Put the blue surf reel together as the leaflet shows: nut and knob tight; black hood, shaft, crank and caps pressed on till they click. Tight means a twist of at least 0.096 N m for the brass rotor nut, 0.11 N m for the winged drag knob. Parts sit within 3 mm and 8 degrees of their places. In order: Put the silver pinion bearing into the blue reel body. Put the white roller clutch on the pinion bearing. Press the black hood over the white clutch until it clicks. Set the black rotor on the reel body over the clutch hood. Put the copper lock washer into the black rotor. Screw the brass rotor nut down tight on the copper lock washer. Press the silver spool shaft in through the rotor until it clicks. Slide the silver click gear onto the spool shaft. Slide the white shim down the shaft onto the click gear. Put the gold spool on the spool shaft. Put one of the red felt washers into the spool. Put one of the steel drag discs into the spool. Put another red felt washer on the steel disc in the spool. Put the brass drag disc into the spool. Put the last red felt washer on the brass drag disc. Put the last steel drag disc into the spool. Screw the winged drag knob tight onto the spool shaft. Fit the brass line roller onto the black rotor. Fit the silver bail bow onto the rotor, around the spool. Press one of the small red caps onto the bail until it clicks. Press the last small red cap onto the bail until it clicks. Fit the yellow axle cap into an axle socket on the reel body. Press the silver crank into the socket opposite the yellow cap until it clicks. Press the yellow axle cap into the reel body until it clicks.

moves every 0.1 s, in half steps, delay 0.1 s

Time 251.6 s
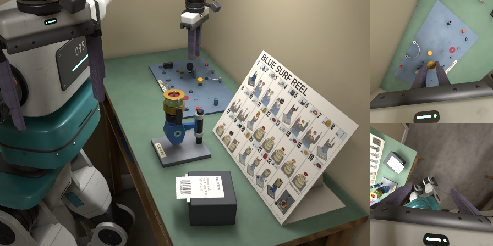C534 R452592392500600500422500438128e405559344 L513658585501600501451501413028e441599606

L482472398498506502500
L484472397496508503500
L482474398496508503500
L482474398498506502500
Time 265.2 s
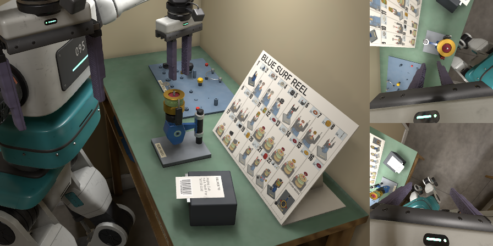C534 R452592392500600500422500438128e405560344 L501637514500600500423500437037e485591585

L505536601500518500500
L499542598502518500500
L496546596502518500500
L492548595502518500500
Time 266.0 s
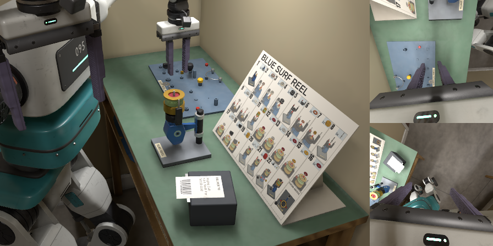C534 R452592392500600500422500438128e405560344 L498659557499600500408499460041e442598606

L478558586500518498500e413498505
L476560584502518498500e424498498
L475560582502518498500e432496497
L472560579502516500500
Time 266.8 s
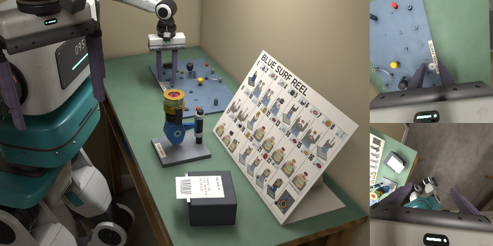C534 R452592392500600500422500438128e405559344 L488683589500600500401500483041e418596605

L494514513
L499504504500502500500
hold
hold
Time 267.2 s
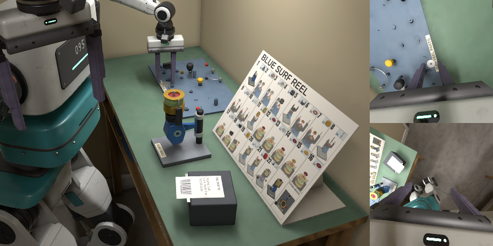C534 R452592392500600500422500438128e405559344 L488685591500600500401499485041e417595605

hold
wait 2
L502514498502500498500
L504524497
L502516498
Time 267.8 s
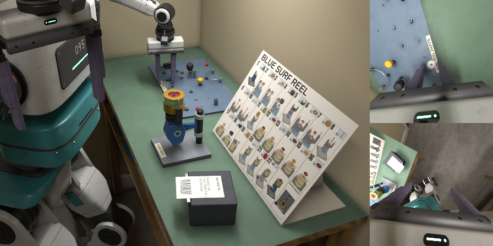C534 R451592392500600500422500438128e405559344 L488687590501600500401501485041e418595605

L500504500
L500502500500500500460
hold
hold
hold
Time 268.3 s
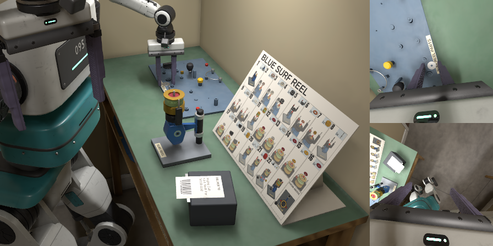C534 R451592392500600500422500438128e405559344 L488688590500600501401500485039e419595605

hold
hold
L500498500500498500500
L501480496498496500500
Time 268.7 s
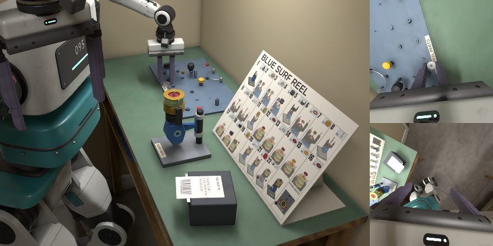C534 R451592392500600500422500438128e405559344 L488688590501600501401501485028e419595605

L505458485498494500500e498504498
L517444464500490500500e515510501
L528438444500486502500e532512506
L531440429500484502500
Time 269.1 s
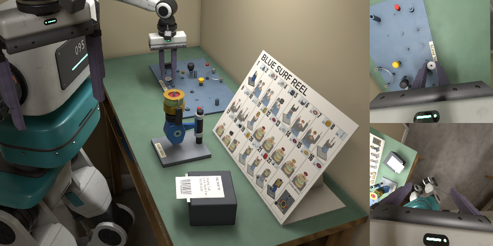C534 R451591392500600500422500438128e405559344 L492676583500600500403500477028e421597606

L530442421500484500500
L527444417498484500500
L524446414498484500500
L521448410498482500500
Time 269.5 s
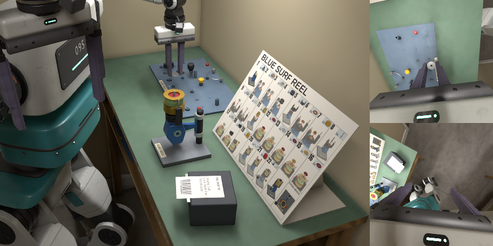C534 R452592392500600500422500438128e405559344 L498663564501600500406501465028e435598606

L517450411498482500500
L513452410500482500500
L511452408500482502500
L506452407498484502500
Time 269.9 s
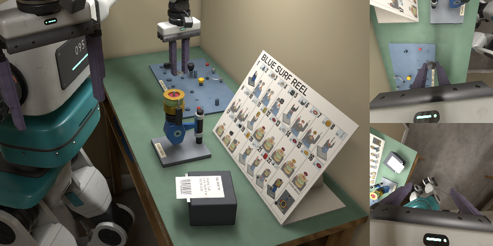C534 R451592392500600500422500438128e405559344 L501652544500600501412501452028e456597603

L504454405498484500500
L500458406498482500500
L498460405498482500500
L494462403498482500500e585468433
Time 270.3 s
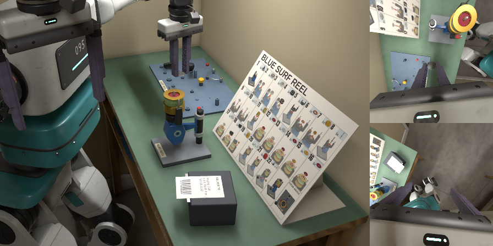C534 R452592392500600500422500438128e405559344 L501643525500600500418500442028e473596595

L490464404498482500500e576464428
L486468405498482500500
L484476409498484500500
L487488421498486500500
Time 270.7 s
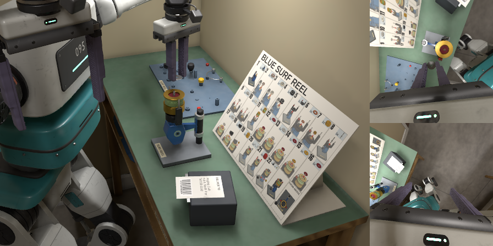C534 R452591392500600500422500438128e405560345 L498635502500600500428501431028e495587574

L489498435498490500500
L494506456498492500500
L497510474
L500506488
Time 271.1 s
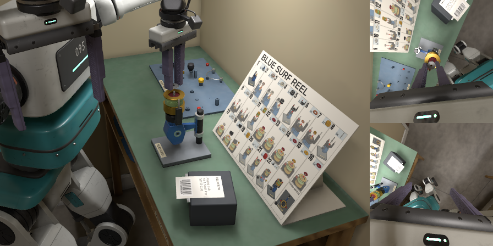C534 R452592392500600500422500438128e405560345 L496635491500600500432500426028e500586564

hold
hold
hold
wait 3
L502502498502498500500
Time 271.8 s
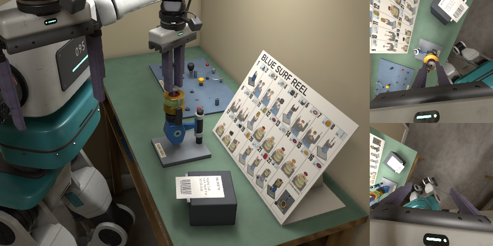C534 R452592392500600500422500438128e405560344 L496636491500600500432500426028e500586564

L503502495
L503504495
L502506498
L500508500
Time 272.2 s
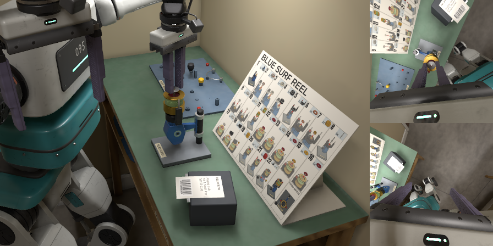C534 R452592392500600500422500438128e405560344 L497636490500600500433500426028e501586563

L500508500
L500510500
L500512500
L500512500
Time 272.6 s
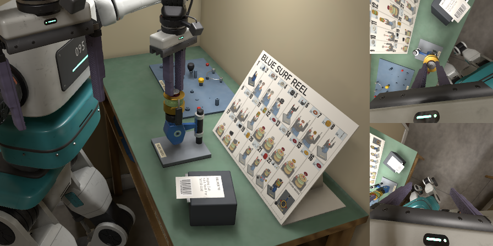C534 R451592392500600500422500438128e405560344 L497638490500600500433500426028e501587563

L500508500
hold
hold
L500500500500500500510
L500500500500500500509
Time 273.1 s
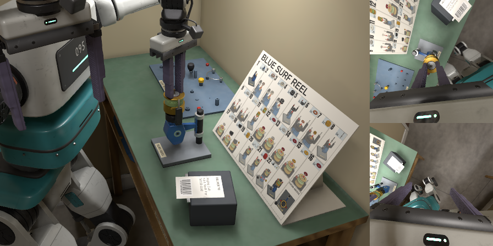C534 R452592392500600500422500438128e405560344 L497640490500600500433500426028e501588563

hold
hold
hold
L499488504
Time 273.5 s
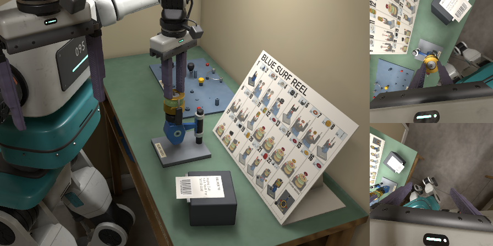C534 R452592392500600500422500438128e405560344 L497640490500600500433500426037e501588563

L500472510
L500470531500498500500
L497480556
L495490578500498500500
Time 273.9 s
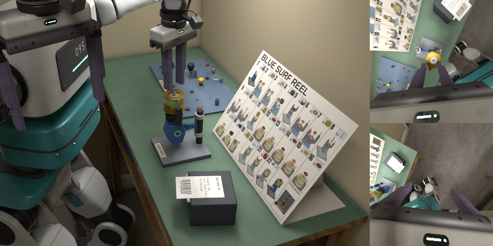C534 R452592392500600500422500438128e405560344 L497634497500600500434500425037e497586569

L494500595500496500500e437512586
L493508601500496500500e422516591
L493514603502496500500
L493518601502496502500
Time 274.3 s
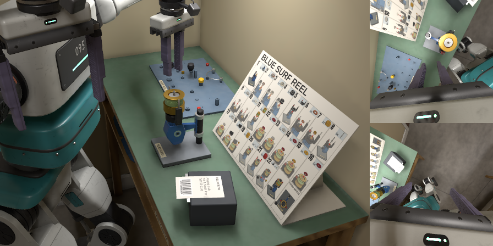C534 R452592392500600500422500438128e405560344 L495636519501600500436500423037e480591589

L495520601502496502487
L495524601
L493526599502496500500
L493528599
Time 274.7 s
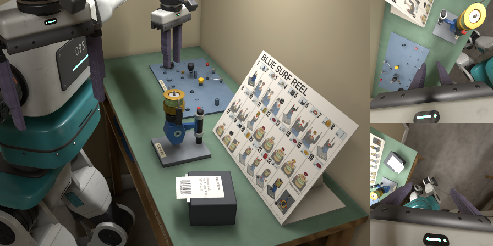C534 R452592392500600500422500438128e405560344 L494641541500600500438500421024e457597603

L495530599502496500500
L496530596502496500500
L494532597502496500500e412512507
Re500504500 L494536597e421512501
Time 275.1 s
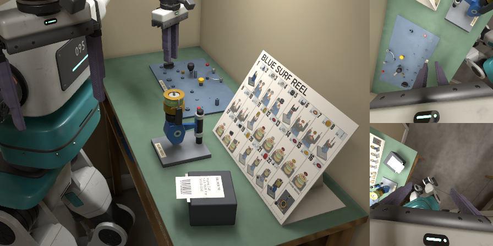C534 R452592392500600500422500438128e405560345 L493648563500600500440500420024e434599607

Re500500498 L494536597500496500500e430508497
L496536595e440504493
L496540595502496500500e452500495
L496542593e460500493
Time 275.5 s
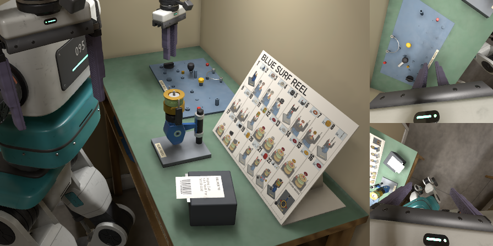C534 R452591392500600500422500438128e405560344 L492655582500600499442499418024e423601606

Re500502500 L496542593502496500500e470502494
L496544593502496500500e476502494
L495546591502496498500
L497548588502496498500
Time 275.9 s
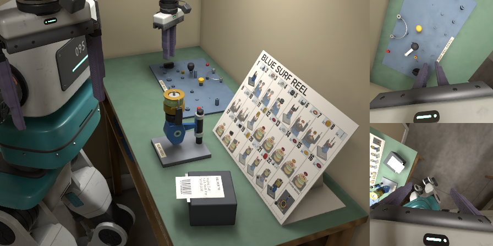C534 R452591392500600500422500438128e405560344 L490667606500600499445499417024e415601605

L498548584502496500500
L498544572
L499538557502498500500
L500530541e508510500
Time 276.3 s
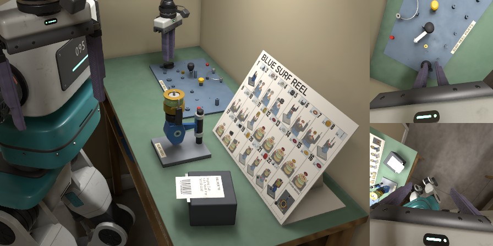C534 R452592392500600500422500438128e405560344 L489676621499600499447499415024e416600605

L501520526
L501512514
hold
L500500500
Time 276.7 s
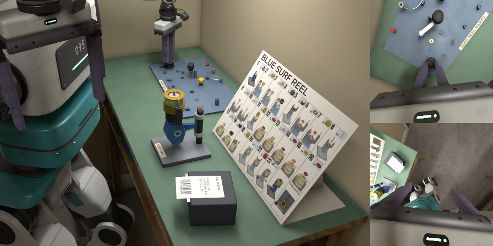C534 R452592392500600500422500438128e405559344 L489680626500600500447500415024e418602605

hold
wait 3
L500496500500484500500
L500492500500468500500
L502496500500456500500
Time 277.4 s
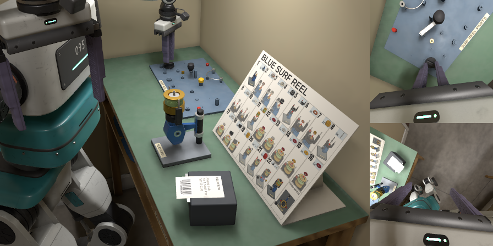C534 R452592392500600500422500438128e405559344 L489679626500600500454500411024e418601605

L502500500500446500500
L502502500500446500500
L502502500500452500500
L502504500500466500500e500504500
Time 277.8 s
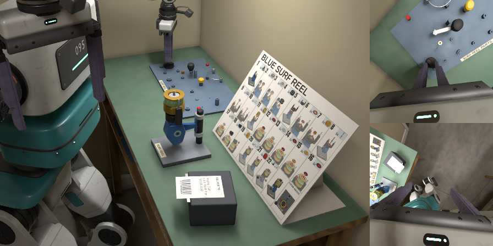C534 R452592392500600500422500438128e405559344 L490679626500600500487500401024e418601605

L500504502500478500500
hold
L500500500500498500500
hold
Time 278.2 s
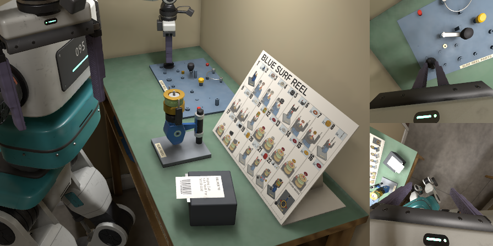C534 R452591392500600500422500438128e405560344 L490680626500600500506500400024e418601605

L500500500500500500500
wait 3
L500496500500488500500
L500490500500474500500
L498494500500464500500
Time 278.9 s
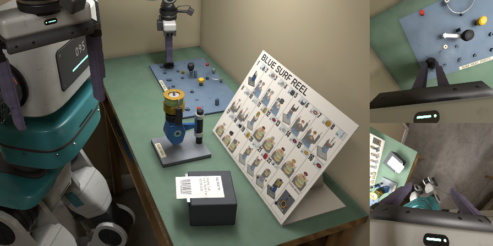C534 R452592392500600500422500438128e405560344 L490679626500600500513500401024e418601605

L498502502500462500500
L498508502500470500500
L500508500500482500500
L500506500500492500500e498510498
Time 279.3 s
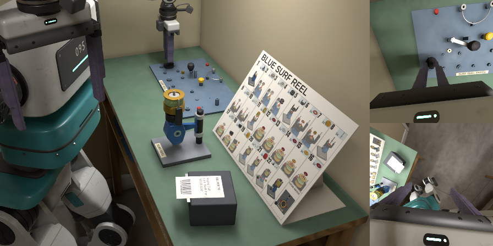C534 R452592392500600500422500438128e405560344 L490680626500600500538500407024e418601605

Le500508500
hold
L500500500500500500500
hold
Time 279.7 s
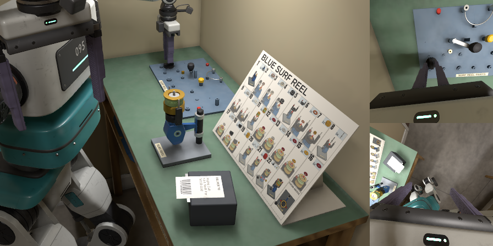C534 R452592392500600500422500438128e405560344 L490680626500600500539500408024e418602605

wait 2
L500512498
L500524498
L502524500
L500518500
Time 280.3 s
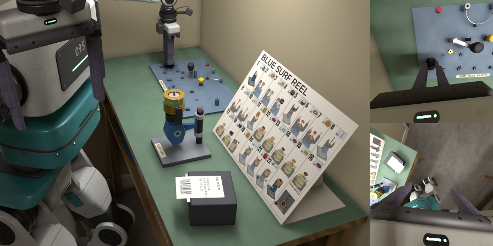C534 R452592392500600500422500438128e405560344 L490683626500600500539500408024e419602605

hold
L500502500
L500500500500500500476
hold
hold
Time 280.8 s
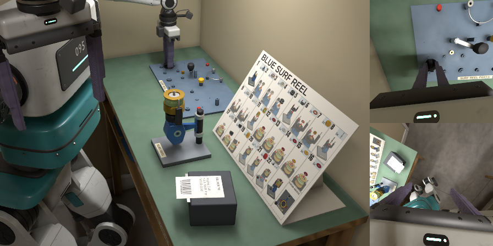C534 R452592392500600500422500438128e405560344 L490685626500600500539500408024e419602605

hold
hold
hold
L500496500
L500478500
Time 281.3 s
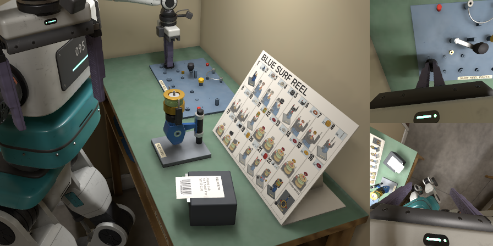C534 R452592392500600500422500438128e405560344 L490685626500600500539500408012e419602605

L501458494500502500500
L501450473500510500500
L503450451500516500500
L505452430500518500500e491504498
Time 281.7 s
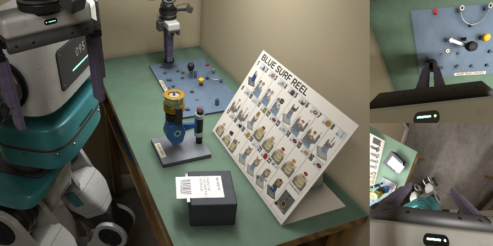C534 R452592392500600500422500438128e405560344 L490676622500600501534500406012e416600605

L506452413498522500500
L506454407498524500500
L504458405498522502500
L506460403498522502500
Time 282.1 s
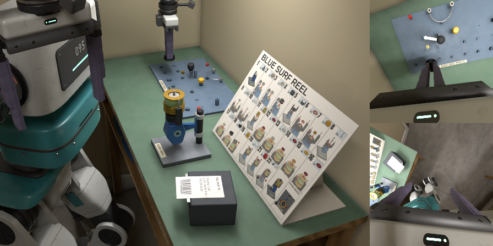C534 R452592392500600500422500438128e405560344 L491665603501600501518501402012e416600605

L506462403498524500500e527502505
L505462401498524500500e534508506
L505462401498524500500e544502508
L507464401498524500500e558496505
